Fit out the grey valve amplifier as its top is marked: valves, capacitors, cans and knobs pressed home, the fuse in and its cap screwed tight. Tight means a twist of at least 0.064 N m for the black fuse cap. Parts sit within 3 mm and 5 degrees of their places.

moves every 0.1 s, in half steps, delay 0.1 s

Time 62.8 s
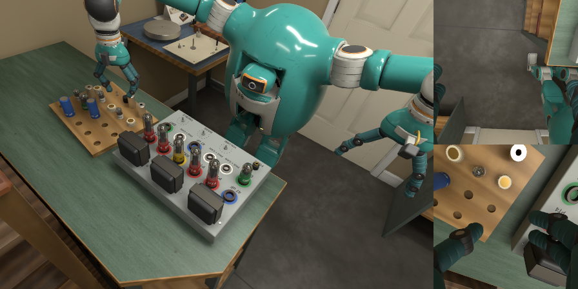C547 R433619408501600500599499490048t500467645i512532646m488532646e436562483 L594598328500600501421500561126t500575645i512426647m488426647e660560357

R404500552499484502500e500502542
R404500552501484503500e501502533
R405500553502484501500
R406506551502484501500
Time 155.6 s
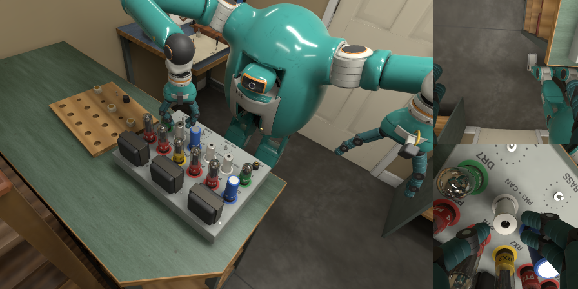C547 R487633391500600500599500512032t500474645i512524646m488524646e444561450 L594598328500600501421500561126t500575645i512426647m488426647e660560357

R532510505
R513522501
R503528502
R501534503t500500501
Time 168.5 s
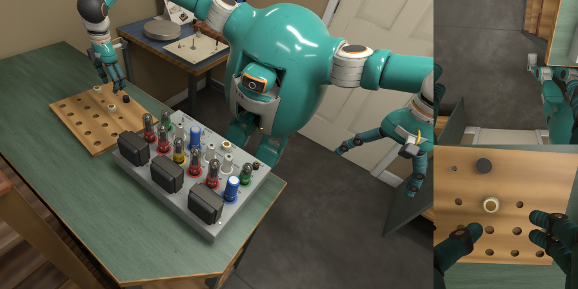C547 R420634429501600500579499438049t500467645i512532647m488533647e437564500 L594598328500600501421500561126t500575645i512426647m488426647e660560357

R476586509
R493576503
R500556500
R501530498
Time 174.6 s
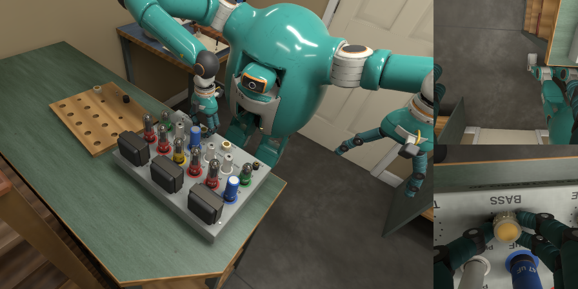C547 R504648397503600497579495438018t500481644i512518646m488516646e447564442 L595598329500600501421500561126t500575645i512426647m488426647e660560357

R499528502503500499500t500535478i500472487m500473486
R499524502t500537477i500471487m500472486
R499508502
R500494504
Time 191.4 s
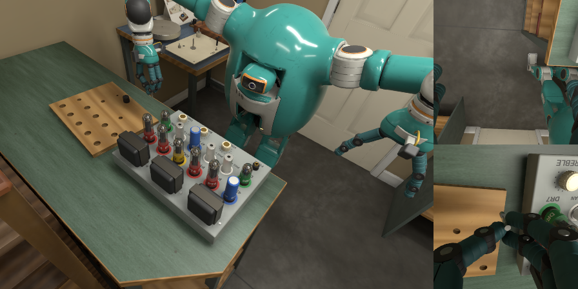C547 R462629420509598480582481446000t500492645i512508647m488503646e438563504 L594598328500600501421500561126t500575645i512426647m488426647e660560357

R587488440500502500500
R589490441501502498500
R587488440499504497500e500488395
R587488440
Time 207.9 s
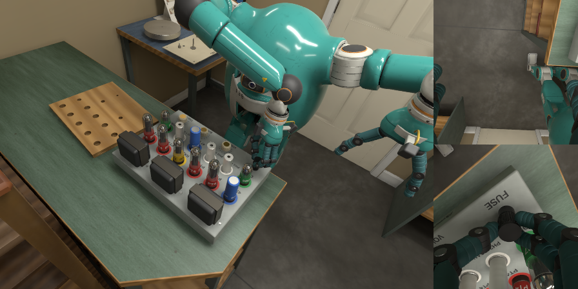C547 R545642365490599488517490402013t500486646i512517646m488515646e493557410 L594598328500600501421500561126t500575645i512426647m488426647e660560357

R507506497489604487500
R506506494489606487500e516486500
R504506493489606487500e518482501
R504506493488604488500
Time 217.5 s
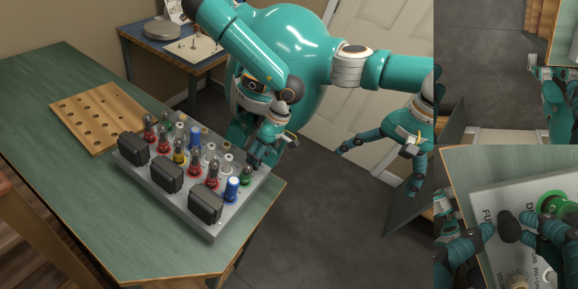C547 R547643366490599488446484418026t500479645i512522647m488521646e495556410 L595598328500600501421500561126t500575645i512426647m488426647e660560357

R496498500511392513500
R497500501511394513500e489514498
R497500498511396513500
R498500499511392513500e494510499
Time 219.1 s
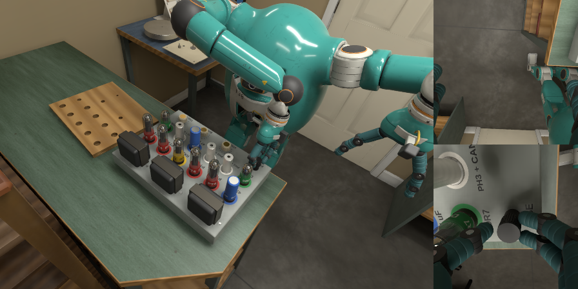C547 R545642364490599488551516585026t500478645i512521646m488521646e490566408 L594598328500600501421500561126t500575645i512426647m488426647e660560357

R503500499511394513500
R503500499511396513500
R504502500512394512500e499506497
R504500500510396511500
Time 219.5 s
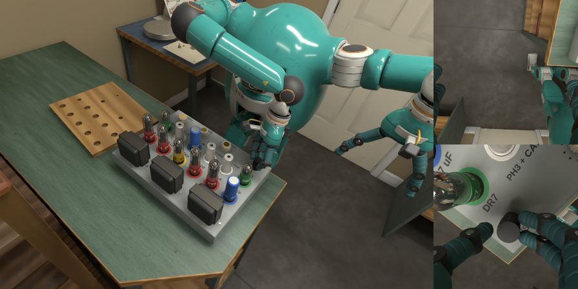C547 R546643364490599488475509596026t500478645i512521646m488521646e490567408 L594598328500600501421500561126t500575645i512426647m488426647e660560357

R502500501508414510500
R502498501505438508500
R502500501502466504500
R499502502501488503500
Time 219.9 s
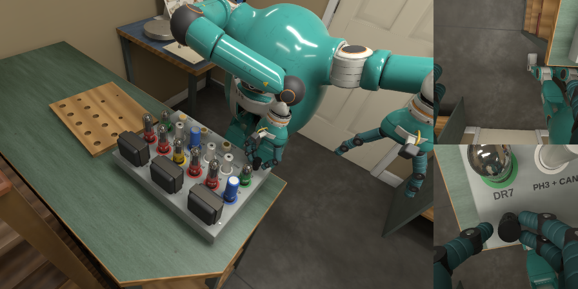C547 R547642364491599488427502568026t500478645i512521646m488521646e490568408 L594598328500600501421500561126t500575645i512426647m488426647e660560357

hold
R500500500
Rt500504500i500496500m500497500
R500500500500506500500
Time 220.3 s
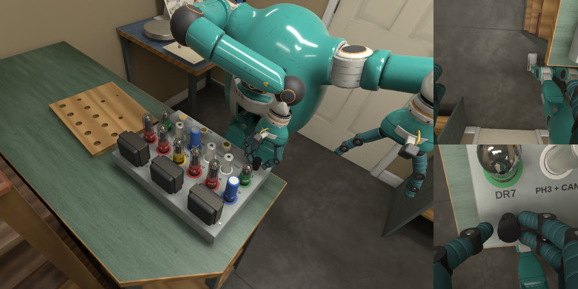C547 R547643364490599487425501566025t500479645i512521646m488521646e490568408 L594598328500600501421500561126t500575645i512426647m488426647e660560357

R500500500499514497500t500504500i500495500m500496500
R500500500498532496500t500504500i500495500m500496500e502492501
R498500499495550492500t500504500i500501500
R499500497492574490500t500504500i500501500m500499500
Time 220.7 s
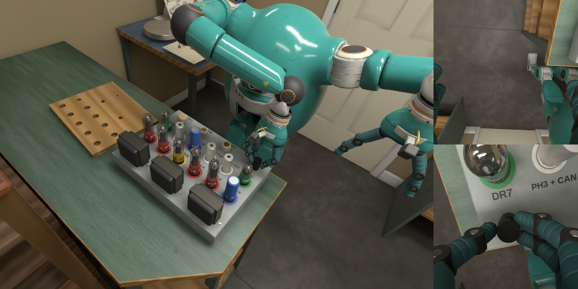C547 R546643364490599488442504581017t500483645i512517647m488517646e490567408 L594598328500600501421500561126t500575645i512426647m488426647e660560357

R499500497491596488500t500502499i500497499m500499500e501494503
R498500499489606487500t500506497i500492497m500495498
R496498500489608487500t500508497i500490497m500493498
R496500500489608487500t500507497e499492502
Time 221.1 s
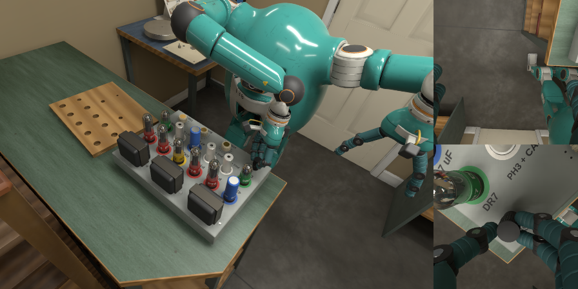C547 R546643364491599488513514598015t500484645i512517646m488517646e490566408 L594598328500600501421500561126t500575645i512426647m488426647e660560357

R497498501489610487500
R497498501489610487500t500509497m500493498
R497500501489608487500t500510495i500491497e501488503
R496500502489608487500t500511495i500490497m500492497
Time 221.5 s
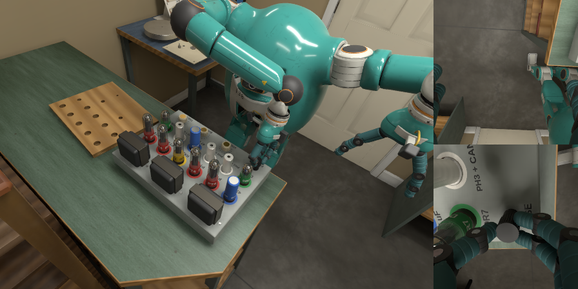C547 R545643364491599488581515557015t500484645i512516646m488516646e490564409 L594598328500600501421500561126t500575645i512426647m488426647e660560357

R498500503489608487500t500512495
R498500503489608487500e503488502
R500500504489608487500
R500500504489610487500
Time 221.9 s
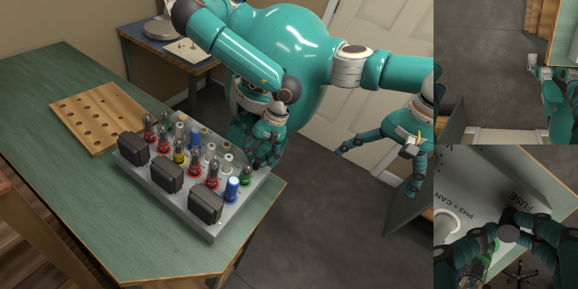C547 R545643365491599488598507481014t500485645i512516646m488516646e490562409 L594598328500600501421500561126t500575645i512426647m488426647e660560357

R501500503489610487500e509488501
R502500504489608487500
R502500504489608487500
R503500502489608487500e511486502
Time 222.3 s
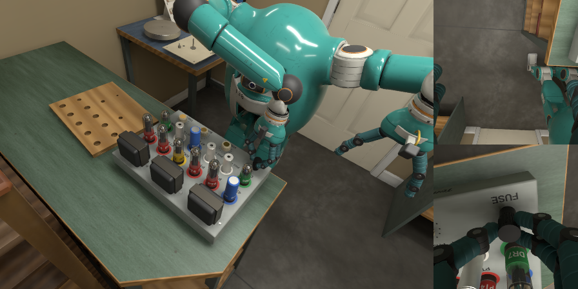C547 R545643365491599488554495416014t500486644i512517646m488516646e491560409 L594598328500600501421500561126t500575645i512426647m488426647e660560357

R503500502489608487500
R504500500489608487500t500507498m500492497
R504500500489608487500t500505498i500491497m500493497e513484501
R504500498489608487500t500506498i500490497m500492497
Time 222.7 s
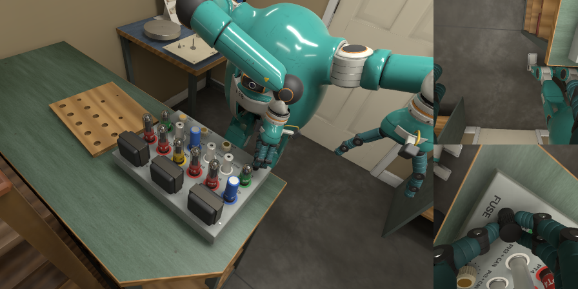C547 R546643366490599488477486404014t500486644i512517647m488517646e494557410 L594598328500600501421500561126t500575645i512426647m488426647e660560357

R504500498488608488500t500507497i500489496m500491496
R504500498488610488500t500509497i500488495m500490496e517482503
R502500497488610486500
R502500497489608487500t500508497
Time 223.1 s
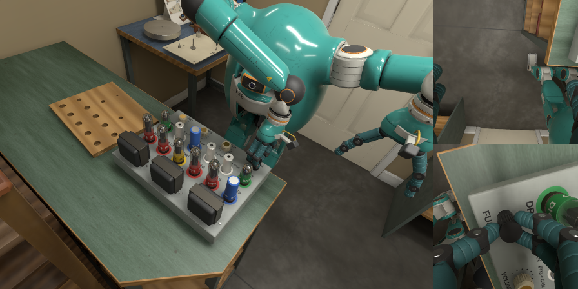C547 R547643365491599488414486451013t500486644i512517647m488516646e497554410 L594598328500600501421500561126t500575645i512426647m488426647e660560357

R499500497488604488500e519480504
R499500497491586492500
R501500498492564493500
R500500500496536495500t500507498i500490496m500493498
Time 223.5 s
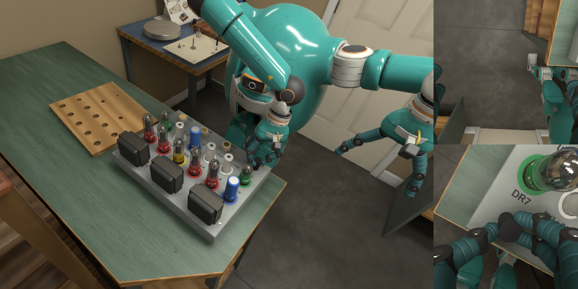C547 R547643365490599488401492513013t500486644i512516647m488516646e499551411 L595598328500600501421500561126t500575645i512426647m488426647e660560357

R500500500t500505499i500491497m500494498
hold
Rm500495498
R500500500500498500500t500504499i500494498m500496499
R500500500501490503500t500502499i500498499m500499499
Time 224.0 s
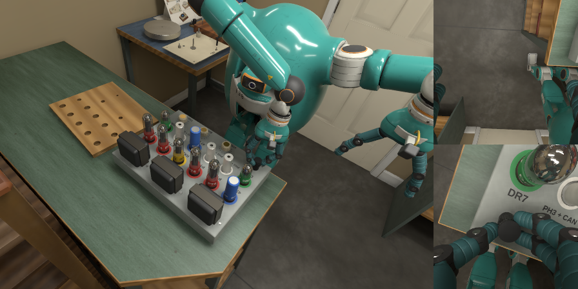C547 R547643365491599488402493518014t500485645i512516647m488516646e499550411 L594598328500600501421500561126t500575645i512426647m488426647e660560357

R500500500502478504500t500499500i500501500m500501500
R500502500504456505500t500498500i500502500m500502500
R499500502507434509500t500496500i500503500m500503500e492508498
R499500502507414511500m500503500
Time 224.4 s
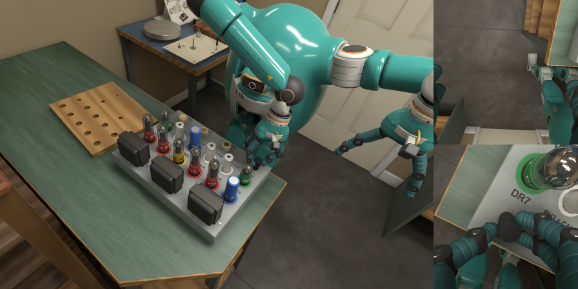C547 R547643365491599488401490494018t500483645i512519647m488518646e498552411 L594598328500600501421500561126t500575645i512426647m488426647e660560357

R499500502509400512500e488514497
R499500502511394513500t500498500m500501500
R498500503511392513500
R496502502511394513500t500498501m500501501e488514497
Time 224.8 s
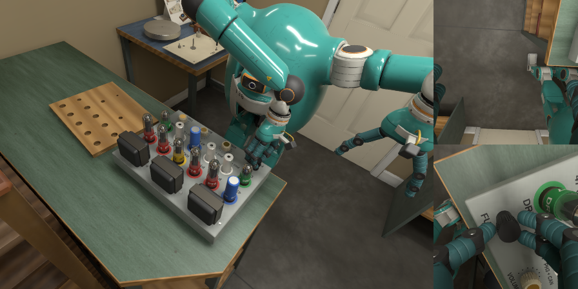C547 R547643365490599488432484429023t500480645i512520647m488520646e495556410 L594598328500600501421500561126t500575645i512426647m488426647e660560357

R496498500511394513500
R497498501511392513500
R497500501511394513500t500499500e489514498
R496500500511394513500
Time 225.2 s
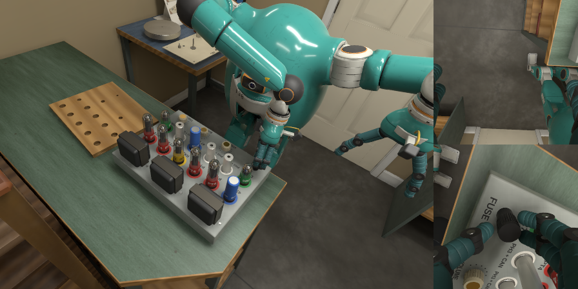C547 R546643365490599487505488401025t500478646i512521647m488521647e492559410 L594598328500600501421500561126t500575645i512426647m488426647e660560357

R497500498511392513500e494510499
R498500499511392513500
R499498497511392513500
R499500497511394513500e494510499
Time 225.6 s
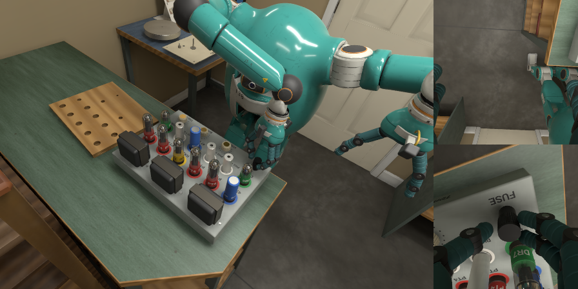C547 R545643365490599487574499433026t500478646i512521647m488521647e491561409 L594598328500600501421500561126t500575645i512426647m488426647e660560357

R498500496511394513500
R499500497511394513500
R499500497511392513500e498508499
R502500497511392513500
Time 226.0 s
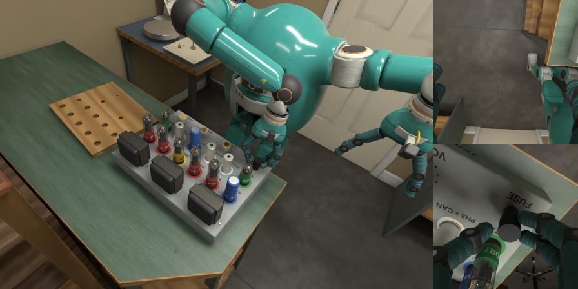C547 R545643365490599488599510506026t500478646i512521647m488521647e490564409 L594598328500600501421500561126t500575645i512426647m488426647e660560357

R502500497511392513500
R502502497511392513500i500500499e499508497
R502500497511392513500
R503498499511394513500
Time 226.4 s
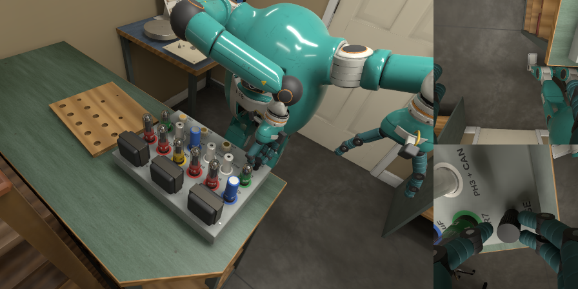C547 R545643364490599488564516576026t500478646i512520647m488521647e490565408 L594598328500600501421500561126t500575645i512426647m488426647e660560357

R503498499511392513500e501506498
R503500499511392513500
R504500500511394513500
R503502502511392513500e500504500
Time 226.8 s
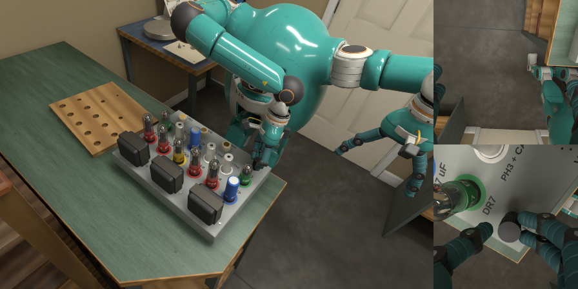C547 R546642364490599488489511599026t500478645i512521646m488521647e490567408 L594598328500600501421500561126t500575645i512426647m488426647e660560357

R502502501509396512500
R502500501508412510500
R502500501508436507500
R502500501502466504500
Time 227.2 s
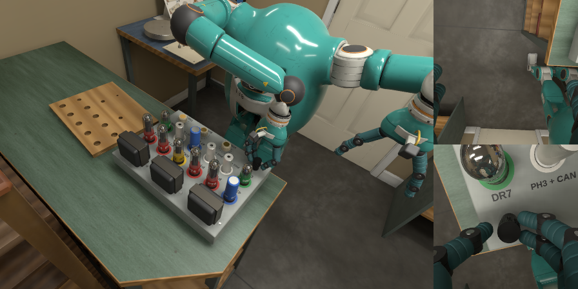C547 R546643364491599488428502569026t500478645i512521646m488521647e490569408 L594598328500600501421500561126t500575645i512426647m488426647e660560357

hold
R500500500
hold
Rt500504500i500497500m500496500
R500500500500506500500t500505500i500496500m500495500
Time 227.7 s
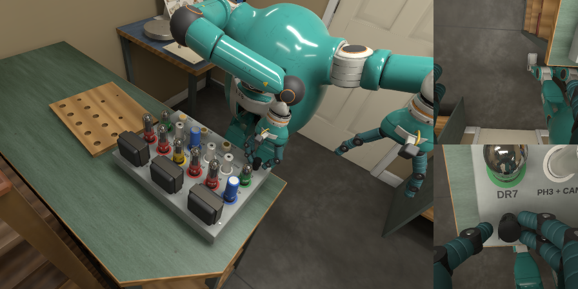C547 R547643364491599487422500562026t500478645i512521646m488521647e489569408 L594598328500600501421500561126t500575645i512426647m488426647e660560357

R500500500498514499500t500505500i500496500m500495500
R500500500498530496500t500505500i500496500m500499500e503492499
R498500499495550492500t500505500i500501500
R499500497493576491500t500505500i500501500m500500499
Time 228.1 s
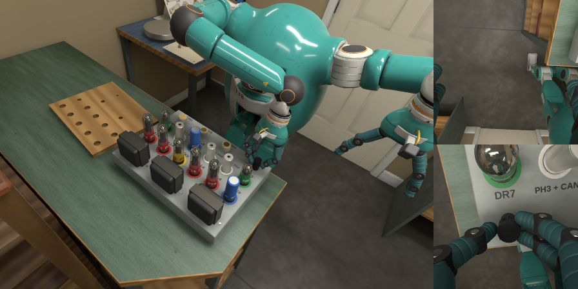C547 R546643364490599488433503574017t500484646i512517646m488519647e489568408 L594598328500600501421500561126t500575645i512426647m488426647e660560357

R498498499490596489500t500504498i500497499m500495498e503494502
R498500499489604487500t500507496i500492497m500490497
R497500501489606487500t500507496i500491497e501490503
R496500500489606487500
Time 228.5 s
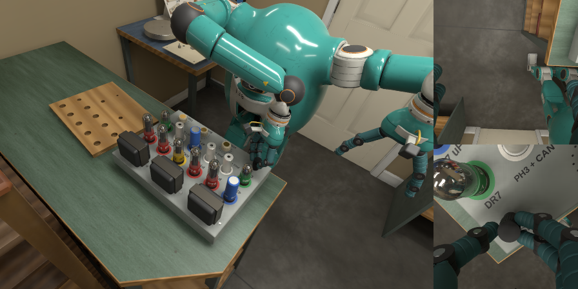C547 R546643364490599488497512599015t500485645i512516646m488517646e490567408 L594598328500600501421500561126t500575645i512426647m488426647e660560357

R496498500489606487500t500509496
R497498501489608487500t500508497i500495499m500494498e501490503
R497500501489608487500t500510496i500494499m500492498
R497500501489606487500t500511495i500493498m500491497
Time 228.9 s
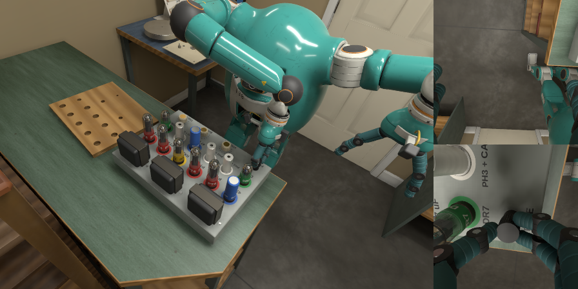C547 R545642364490599488569515571015t500485645i512516646m488517646e490565409 L594598328500600501421500561126t500575645i512426647m488426647e660559357

R497500501489606487500t500512495i500492498e502488501
R499500502489608487500m500491497
R499500502488606488500
R499500502488608488500e505488503
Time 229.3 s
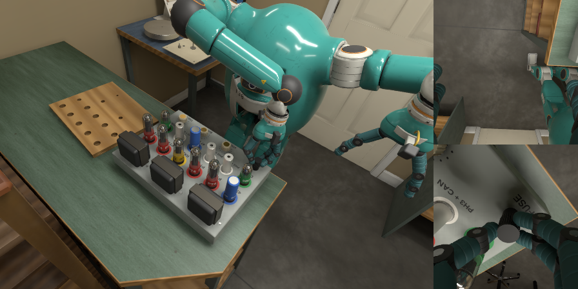C547 R545643365491599488600509500014t500485645i512516646m488516646e490563409 L594598328500600501421500561126t500575645i512426647m488426647e660560357

R501500503489606487500
R501500503489606487500e508486502
R502502501489608487500
R502500501491606488500
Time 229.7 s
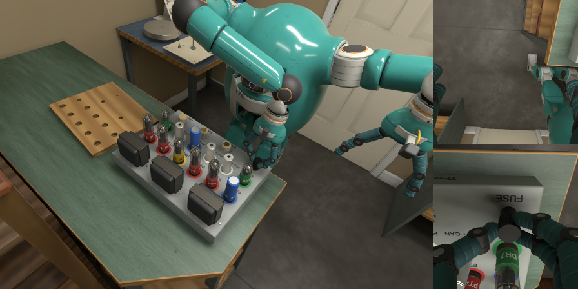C547 R545643365491599487571498429013t500486645i512516646m488517647e491560409 L594598328500600501421500561126t500575645i512426647m488426647e660559357

R502500501489608487500i500491497e509486501
R503500499489606487500
R503500499489606487500
R503500499488606488500e512484503
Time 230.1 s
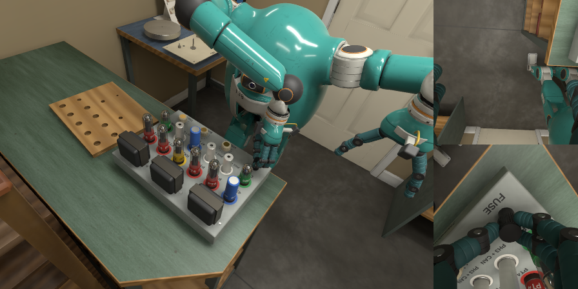C547 R546643366491599488498488401013t500486644i512516646m488517647e493558410 L594598328500600501421500561126t500575645i512426647m488426647e660560357

R502500497488606488500t500508497i500491497
R502500497489606487500t500509497i500490496m500490496e514482504
R500500496489608487500m500489496
R499500497488608488500t500510496
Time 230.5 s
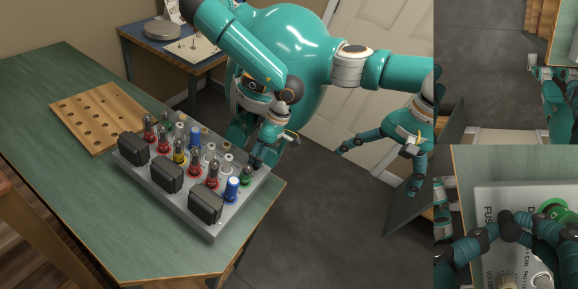C547 R547643365491599488428485432013t500486645i512515646m488518647e496555410 L595598328500600501421500561126t500575645i512426647m488426647e660559357

R498500499488604488500i500494498e514480504
R499500502492586490500
R497500505495568492500t500512496i500499500m500485495
R499500506497552493500
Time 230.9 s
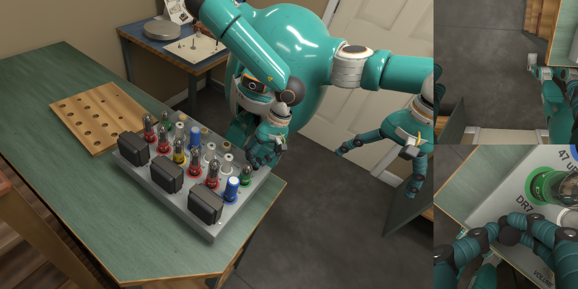C547 R547643363490599487401489494011t500486645i512509644m488519647e498552410 L595598328500600501421499561126t500575645i512426647m488426647e660560357

R500500507496540495500
R499500509499522497500t500512495m500482494
R499500509501508498500
hold
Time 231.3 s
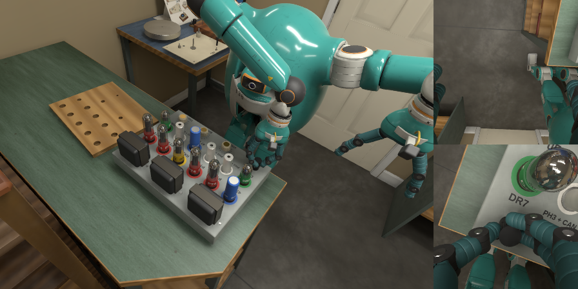C547 R547643363491599487402493518010t500486645i512508645m488519647e499551411 L594598328500600501421499561126t500575645i512426647m488426647e660560357

hold
R501500510t500506497m500491497
Rt500501500i500501500m500499500
R501498510t500499500i500502500m500501500
Rt500497500i500503500m500503500
R502496508t500497500i500504500m500504500
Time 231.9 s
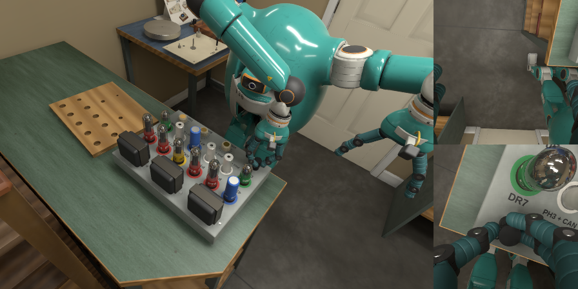C547 R547642363491599487402493519014t500484646i512509645m488521648e499551411 L594598328500600501421499561126t500575645i512426647m488426647e660560357

R502488508t500492499i500511500m500507499
R504464512t500487500i500520501m500509499e502472513
R508440514t500489500i500521501m500505499
R509420512i500512501
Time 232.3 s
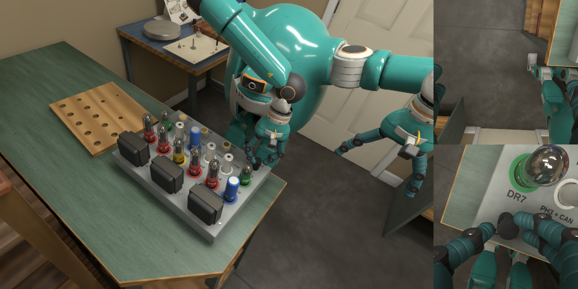C547 R547637365491599488402493519034t500475645i512523646m488528647e499546413 L594598328500600501421500561126t500575645i512426647m488426647e660560357

R509408512i500503501
R509408512i500498500
R510418511
R507440509
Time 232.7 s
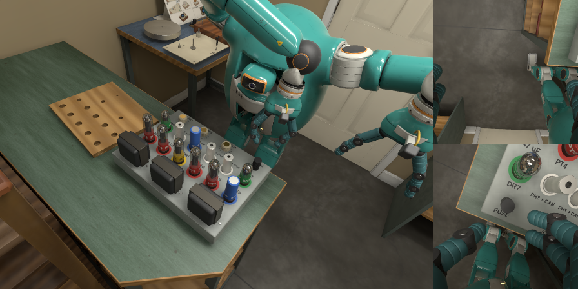C547 R549618367491599488402493518042t500471645i512530646m488529647e498538418 L594598328500600501421500561126t500575645i512426647m488426647e660560357

R504460505i500499500
R502480501
hold
R500500500
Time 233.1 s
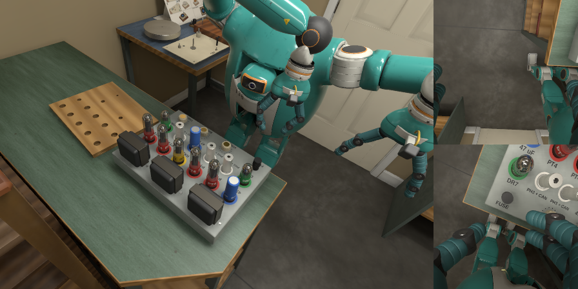C547 R550610368491599488402493518041t500470645i512529646m488529647e498536420 L594598328500600501421500561126t500575645i512426647m488426647e660560357

hold
hold
hold
hold
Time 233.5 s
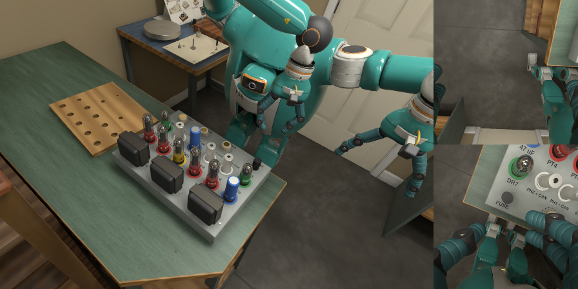C547 R550610368491599488402493518041t500470645i512529646m488529647e498536420 L594598328500600501421500561126t500575645i512426647m488426647e660560357

hold
hold
hold
